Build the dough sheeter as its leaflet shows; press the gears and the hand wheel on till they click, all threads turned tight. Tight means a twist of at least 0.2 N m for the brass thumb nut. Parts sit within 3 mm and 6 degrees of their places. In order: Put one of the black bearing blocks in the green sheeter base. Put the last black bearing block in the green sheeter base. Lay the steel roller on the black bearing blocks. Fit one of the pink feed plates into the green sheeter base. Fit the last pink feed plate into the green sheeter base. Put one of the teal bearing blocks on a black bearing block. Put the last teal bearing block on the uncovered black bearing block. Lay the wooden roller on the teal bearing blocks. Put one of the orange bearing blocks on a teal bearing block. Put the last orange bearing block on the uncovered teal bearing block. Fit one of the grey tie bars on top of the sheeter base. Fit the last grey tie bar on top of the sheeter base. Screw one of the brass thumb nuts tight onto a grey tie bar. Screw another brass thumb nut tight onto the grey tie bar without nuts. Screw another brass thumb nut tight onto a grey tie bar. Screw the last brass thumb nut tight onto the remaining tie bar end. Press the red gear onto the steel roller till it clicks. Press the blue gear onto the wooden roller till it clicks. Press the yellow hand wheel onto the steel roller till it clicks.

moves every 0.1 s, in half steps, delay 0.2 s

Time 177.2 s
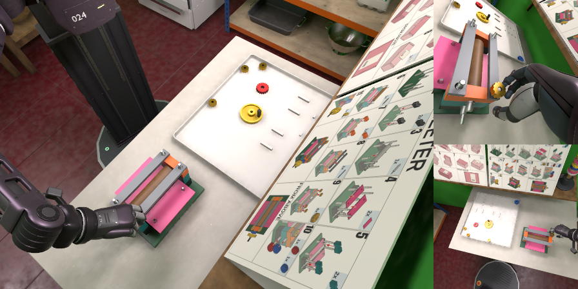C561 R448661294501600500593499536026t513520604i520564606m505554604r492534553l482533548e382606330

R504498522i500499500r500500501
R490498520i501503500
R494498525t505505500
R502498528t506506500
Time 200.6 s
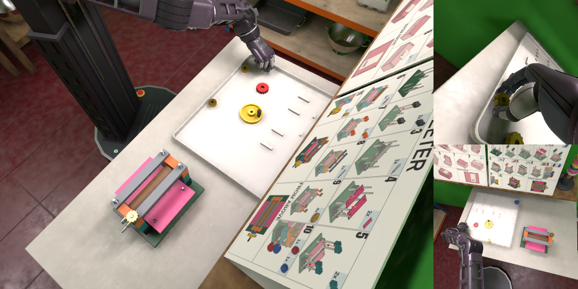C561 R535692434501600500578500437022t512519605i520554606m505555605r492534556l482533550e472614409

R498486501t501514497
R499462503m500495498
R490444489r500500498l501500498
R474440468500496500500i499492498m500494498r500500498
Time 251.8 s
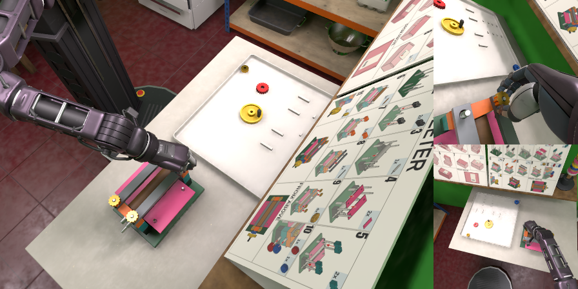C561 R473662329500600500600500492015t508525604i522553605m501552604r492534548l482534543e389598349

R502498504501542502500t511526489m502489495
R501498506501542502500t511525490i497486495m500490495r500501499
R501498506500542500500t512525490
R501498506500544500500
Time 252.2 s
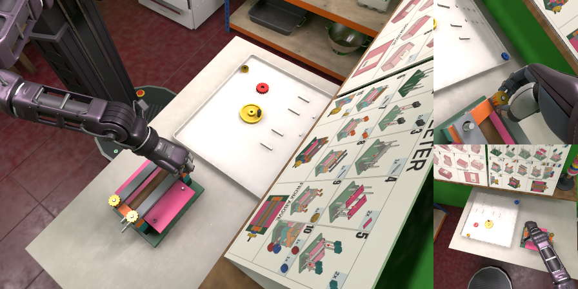C561 R473662328500600500593500464017t509524604i520555605m505553605r491535548l482535543e388598349

R503498505500544500500t513527488i498484494m500488494
R503498505501542502500t514531486i497482493m500486493
R503498505501542502500t515533484i497482493m499485493
R503498505500542500500i496481493
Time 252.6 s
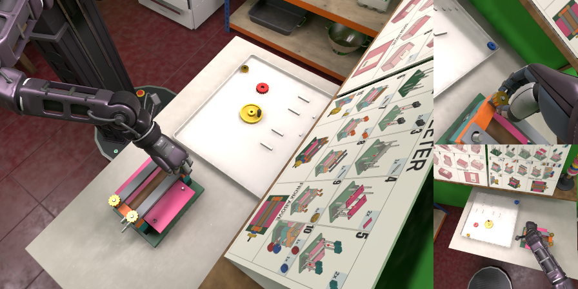C561 R473662328500600500579500439017t508524604i521554605m505553604r492536547l482535543e390598349

R503498505500542500500t516533484i496482493
R503498505500528500500t517532484
Rt517529486m501492496
Rt517527488i498482493m501494497
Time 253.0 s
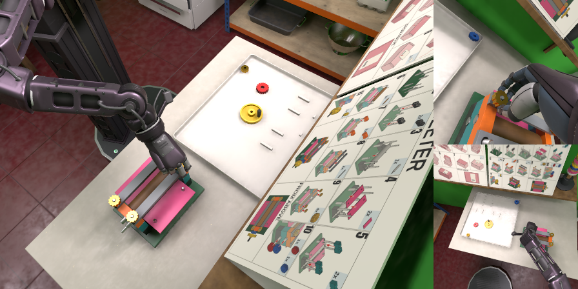C561 R472662328500600500560500420013t508526603i520555606m503549603r492536547l482535543e393599349

Rt517526488
Rt517524489i499484494m500495497
Rt509513497i499492498m500497499
Rt499500500i499500500m500499500
Rt500498500i499502500m500502500
Rt501496500i499504500m500504500
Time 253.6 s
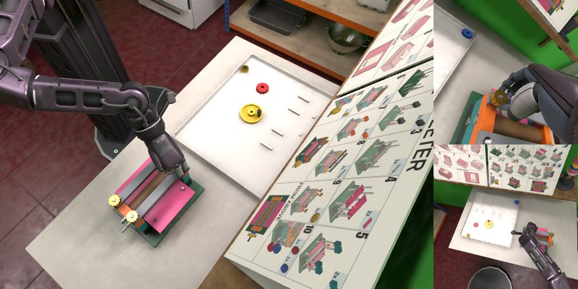C561 R472662328500600500558499419015t508525604i520556606m504550604r492536547l482535543e393599349

Rt504490500i500509500m500510500r500500501l500500501
Rt506491500i500507500m501511500r500497503l501498502
Ri501503499m501511500r500498505l500498504
Rt503499501m501505501r500499503l500499503
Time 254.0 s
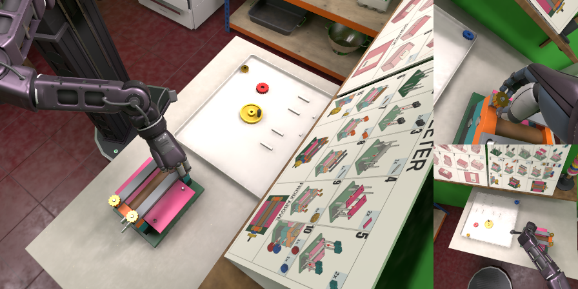C561 R474661329501600500559499419029t509518604i519563606m504558605r492536547l482535543e394599349

Ri501499500m501500501r500500502l500500502
Rr500500502l500501503
R499494503500492500500t500501500
R501484502500478500500r500500502l500500501
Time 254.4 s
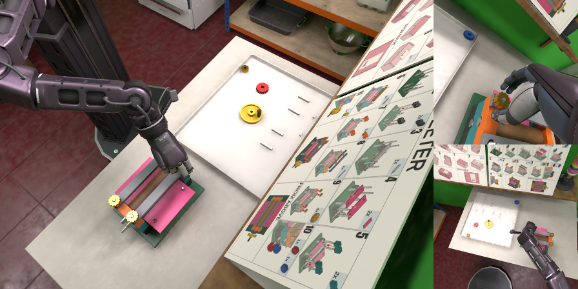C561 R473662329500600500558500419036t513515605i520564605m505564605r492534552l482533547e394599349

R502474504500464500500r500500502l500500501
R501472506498460501500
R506482522498464501500r500500502
R519494544500468500500l501499501
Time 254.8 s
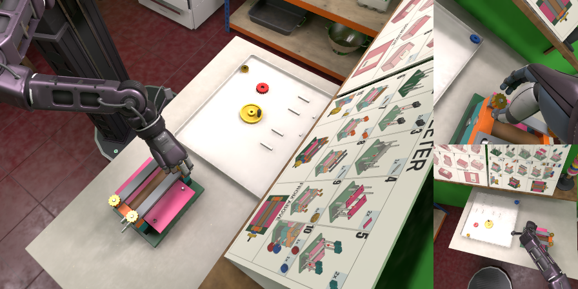C561 R474658329500600500574500432035t513516605i520563606m506563606r492534554l482534549e390598349

R531506569500470500500
R540514587500466500500
R544518601501464502500e542498495
R546518604501464502500e549498496
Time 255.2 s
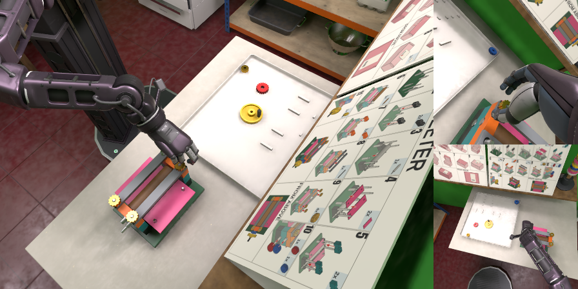C561 R479658341500600499587499451035t513516604i520563606m506563606r492533556l482533550e393598349

R548518608502462499500e557498499
R547518606502462499500
R547516606500462500500
R547518606500462500500
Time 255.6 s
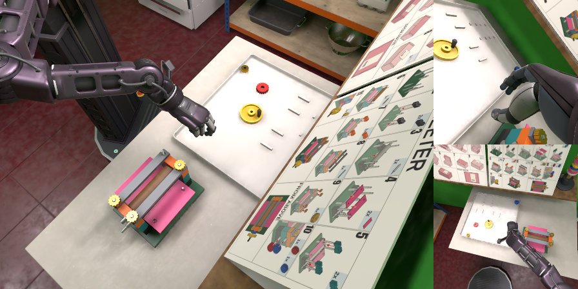C561 R488662362500600500597500475035t513516604i520563606m506563606r492533556l482533550e404598349

R547518606500462500500
R546518604502464499500e578504518
R547518606500462500500
R547516606500462500500
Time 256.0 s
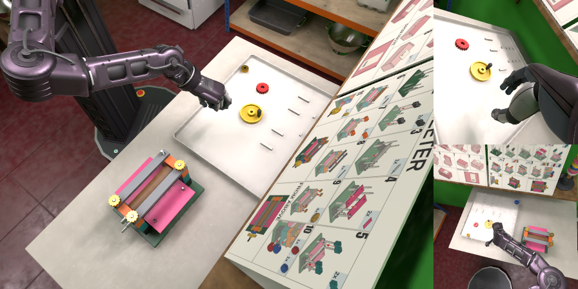C561 R498666383500600500600500501035t513516604i520563606m506563606r492533556l482533550e419600351

R545516607500462500500
R545518607502464499500
R547518606502462499500e583506547
R546518604502462499500e582504554
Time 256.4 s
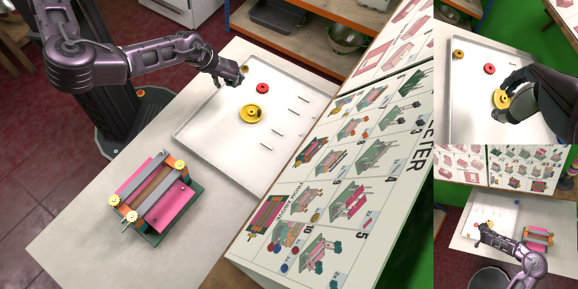C561 R506669401499600499597501524035t513516604i520563606m506563606r492533556l482533550e436602358

R547516606499462498500e581502561
R544518605499464498500e577506567
R536524589499470498500
R523536556500480500500
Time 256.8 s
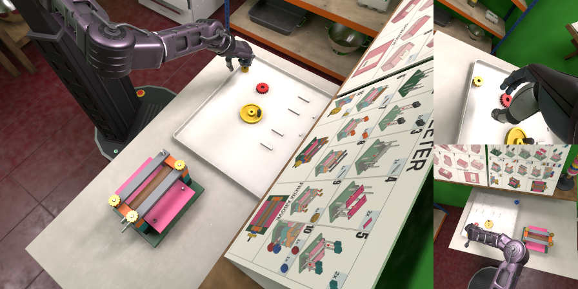C561 R517673425500600499586500551035t513516604i520563606m506563606r492533556l482533550e453602371

R510536526
R503520510
R500504504501500497500
hold
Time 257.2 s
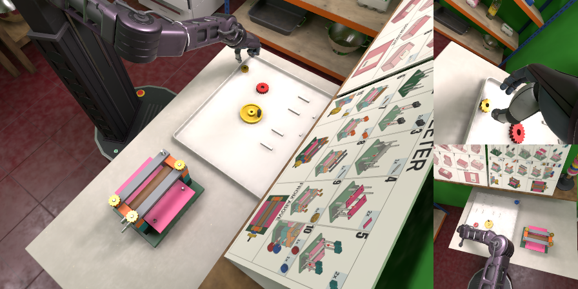C561 R520679432499600499581501559035t513516604i520563606m506563606r492533556l482533550e458606377

hold
R498524501500498500500
R496550500
R496562500
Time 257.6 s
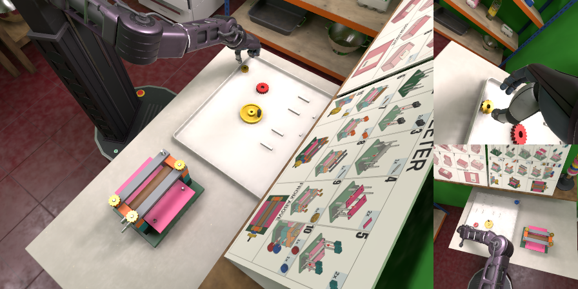C561 R520681432501600500581499559035t513516604i520563606m506563606r492533556l482533550e458607377

R498554501
R499534503
hold
hold
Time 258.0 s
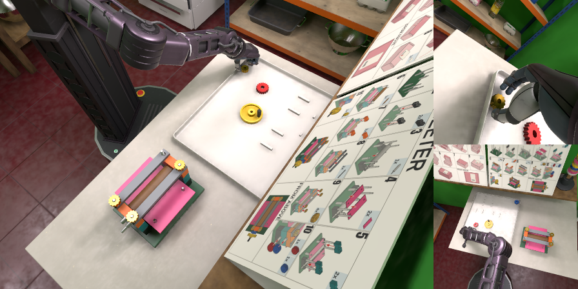C561 R520691432500600500580500559035t513516604i520563606m506563606r492533556l482533550e458614380

hold
Rt500505500i500494500m500494500
hold
Rt500505500i500494500m500494500
Rt500504500i500494500m500494500
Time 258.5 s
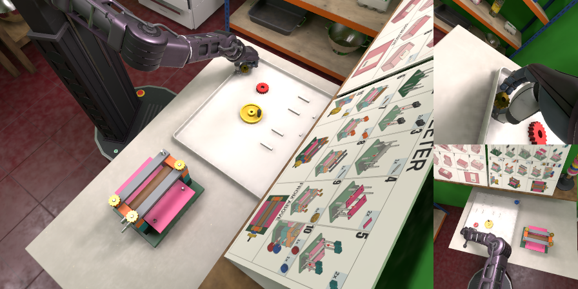C561 R520692432500600500580500559028t513519605i520559606m506559606r492533556l482533550e458614380

Rt500504500i500494500m500494500
Rt500499500i500494500m500499500
R498500501t500507498i499497499m500497498r500500499
Rt501514496i499496498m499495497r500500498l500500498
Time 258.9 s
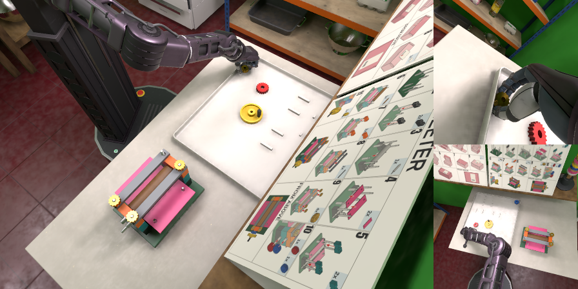C561 R520692432500600500580500559022t513519605i521554606m506555606r492533556l482533550e458614380

Rt502517495i499495497m499494497r500500497
Rt501512497i499495498m500495498
R499486503m500495498r500500498l501500498
R499464503r500500498
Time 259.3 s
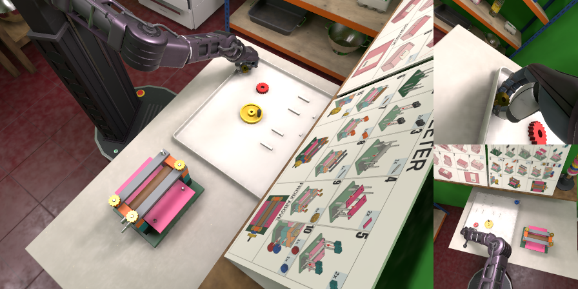C561 R520692432500600500580500559020t513522604i520554605m505555605r492533553l482533548e458614380

R493446490r500500498l501500498e494458478
R478440468
R461444443r500500498l500500498
R449456422t500512497m500494498r500500498
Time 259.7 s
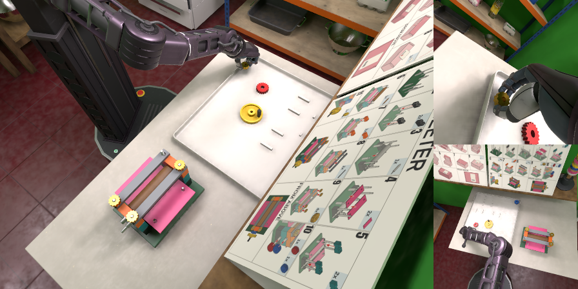C561 R519685431501600500580499559020t513522604i520555605m505555605r492533551l483533546e456608376

R442466413t501513497i499493499m500493498r500500498l500500498
R440470409t501515496i499492498m500493497r500501498l500501499
R440468409m500492497l500501499
R440468409t501516496
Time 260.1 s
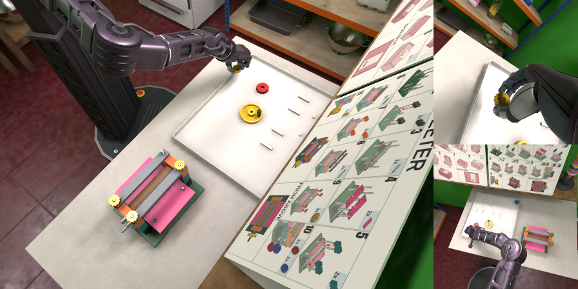C561 R508676412501600500580499559020t513522604i520554606m505555605r492533549l482533544e442601362

R439468407499500503500r499501499l500501499e412476456
R439470407e408482462
R440468409e404488467
R440470409
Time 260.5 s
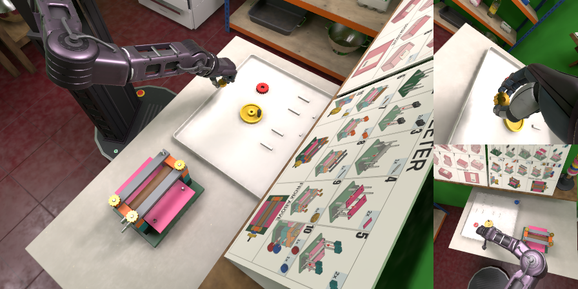C561 R497670396500600500581500559020t513522604i520554605m505555605r492534548l482534543e424597353

R443470410
R442468408r500501499
R442470408
R442470408500502500500
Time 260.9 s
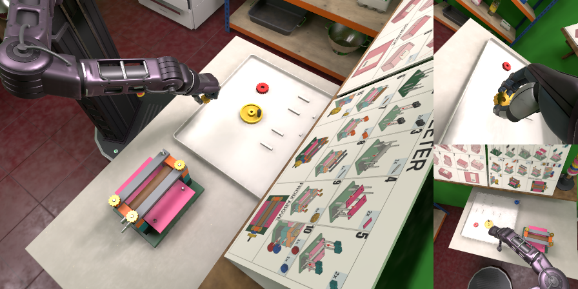C561 R484663375500600500581500559019t513522604i521554605m505555605r491535547l482535543e406597349

R442470408
R442468408
R443468410
R443470410
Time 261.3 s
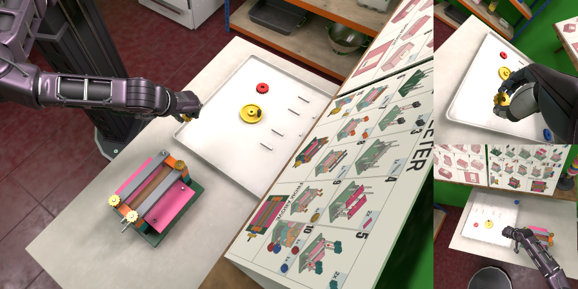C561 R473657356501600500581499558019t513522604i520554605m505555605r491535547l482535543e392597349

R451480422
R464498444
R480508468
R492508488
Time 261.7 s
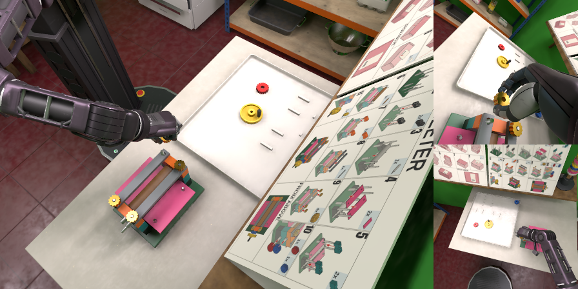C561 R463653341501600501581499559019t513522604i521554605m505555605r491535547l482535543e386597350

hold
hold
hold
hold
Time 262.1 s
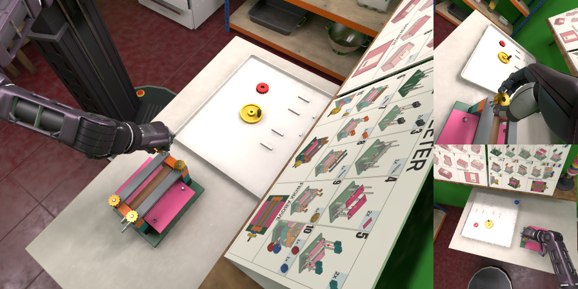C561 R461655338500600500581500559019t513522604i521554605m505555605r491535547l482535543e386597350

R504506503
R504514503
R503518501
R501518502
R499520503
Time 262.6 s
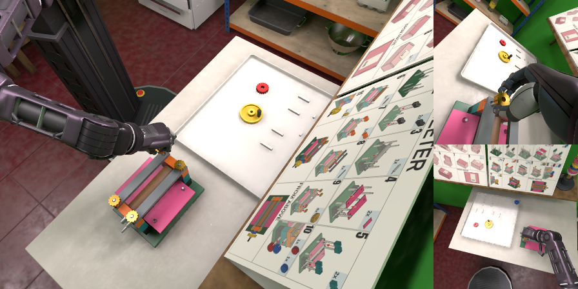C561 R462657338500600500581500559019t513522604i521554605m505555605r491535547l482535543e387598350

R499520503498500501500
R501514502
hold
R501500502
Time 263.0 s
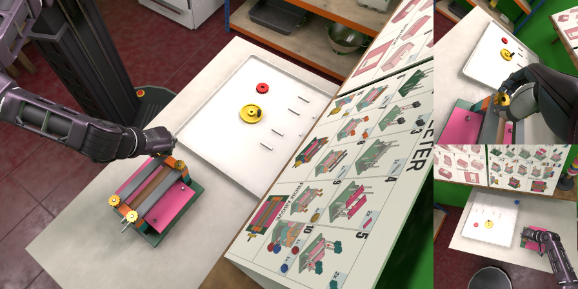C561 R462661338500600500581500559019t513522604i521554605m506554605r491535547l482535543e388598349

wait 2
R511502504t500508498i499496499m500497499
R517504507t500499500i500499500m500499500
R513502514t500498500i500503500m500503500
R505502520i500505500m500505500
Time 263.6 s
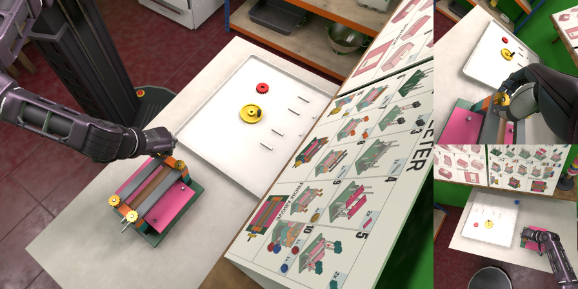C561 R463661339500600500581501558022t513519605i520553605m506553605r491535547l482535543e389598349

R503500525t500503499i500504500m500504500
R500500522
R476498505t502507499
R453500485t502510499
